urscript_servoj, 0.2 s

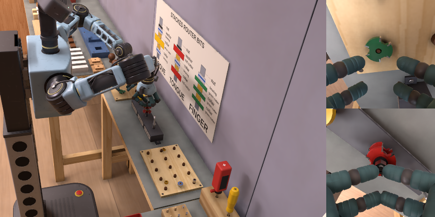R joints 120 16 -124 99 118 -64 115, 446 -39 102, 0 0 -100, 68 -73 0, 3, tips 19 -9 109, 19 10 109, -19 6 107, -19 -6 107. L joints 109 61 -123 120 -83 64 46, 401 206 37, -3 -17 -98, 99 -13 0, 33, tips 19 25 109, 19 -25 110, -19 -24 109, -19 24 109. Torso joints 652. Base. Camera 6 -1347 1044, 31 76 -57, 94 -32 9
servoj([2.0983, 0.2783, -2.1563, 1.7192, 2.0533, -1.1251, 2.0028]) # right
rq_move(248) # right
set_thumb([0.019, -0.009, 0.109]) # right
set_index([0.019, 0.010, 0.109]) # right
set_middle([-0.019, 0.006, 0.107]) # right
set_ring([-0.019, -0.006, 0.107]) # right
servoj([1.8967, 1.0714, -2.1507, 2.0937, -1.4541, 1.1160, 0.7995]) # left
rq_move(179) # left
set_thumb([0.019, 0.025, 0.109]) # left
set_index([0.019, -0.025, 0.110]) # left
set_middle([-0.019, -0.024, 0.109]) # left
set_ring([-0.019, 0.024, 0.109]) # left
set_torso([0.652])
set_base([0.000, 0.000, 0.0000])

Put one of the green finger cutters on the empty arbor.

servoj([2.1545, 0.2220, -2.2117, 1.7198, 2.1390, -1.0707, 2.5204]) # right
rq_move(255) # right
set_thumb([0.019, -0.003, 0.105]) # right
set_index([0.019, 0.001, 0.103]) # right
set_middle([-0.019, 0.001, 0.104]) # right
set_ring([-0.019, -0.001, 0.104]) # right
servoj([1.8988, 1.0720, -2.1498, 2.0958, -1.4535, 1.1178, 0.8011]) # left
rq_move(178) # left
set_index([0.019, -0.025, 0.109]) # left
set_torso([0.651])
set_base([0.000, 0.000, -0.0001])
